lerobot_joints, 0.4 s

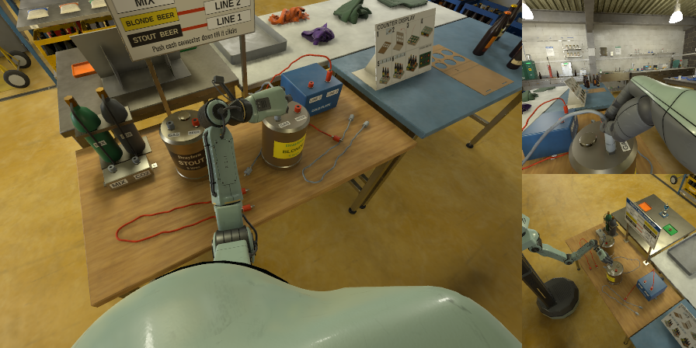R joints 19 29 100 -63 -83 89, 627 -413 308, 45 -62 -64, -50 -77 40, 0, tips 20 44 148, 24 58 149, 10 61 150, -13 51 67. Torso joints 577. Base. Head -30 54. Camera 94 -37 797, 51 -29 -81, -50 -87 0
{"j1.pos": 19.4, "j2.pos": 29.3, "j3.pos": 100.3, "j4.pos": -63.2, "j5.pos": -83.3, "j6.pos": 89.1, "grip.pos": 0, "thumb_x.pos": 20.4, "thumb_y.pos": 43.5, "thumb_z.pos": 148.2, "index_x.pos": 23.9, "index_y.pos": 57.8, "index_z.pos": 149.1, "middle_x.pos": 10.5, "middle_y.pos": 61.2, "middle_z.pos": 150.0, "ring_x.pos": -13.5, "ring_y.pos": 51.4, "ring_z.pos": 67.4, "t1.pos": 576.9, "forward.pos": 0.0, "left.pos": 0.0, "turn_left.pos": 0.0, "pan.pos": -30.0, "tilt.pos": 54.1}

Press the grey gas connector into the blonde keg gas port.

{"j1.pos": 19.5, "j2.pos": 29.2, "j3.pos": 100.5, "j4.pos": -63.2, "j5.pos": -83.3, "j6.pos": 88.8, "grip.pos": 18, "thumb_x.pos": 19.3, "thumb_y.pos": 31.5, "thumb_z.pos": 148.2, "index_x.pos": 30.6, "index_y.pos": 79.7, "index_z.pos": 150.5, "middle_x.pos": 7.9, "middle_y.pos": 81.1, "middle_z.pos": 150.2, "ring_x.pos": -13.4, "ring_y.pos": 47.1, "ring_z.pos": 77.2, "t1.pos": 577.1, "forward.pos": -0.1, "left.pos": 0.0, "turn_left.pos": 0.0, "pan.pos": -30.0, "tilt.pos": 54.1}
